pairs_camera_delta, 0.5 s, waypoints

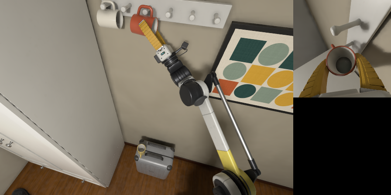R -1 -304 618, -57 -82 -5, 35 -29 89, 75. Camera 2002, 1 -63 -77

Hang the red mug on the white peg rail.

position x=+4 y=-9 z=+9 rotation rx=-0.1 ry=-0.1 rz=+0.6 grip=-11
